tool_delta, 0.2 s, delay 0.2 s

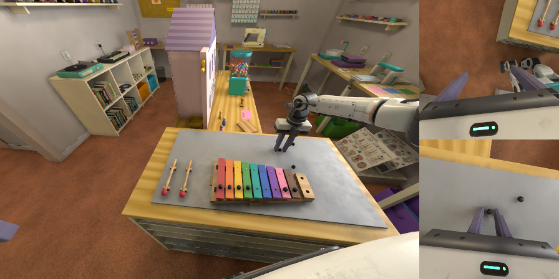R 351 516 467, 0 100 0, 99 0 -10, 30. L -415 279 44, 0 100 0, 97 0 24, 128. Base. Head -14 44. Camera 538, 0 69 72, 100 0 0

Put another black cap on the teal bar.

R500500500500500500470 L500500500
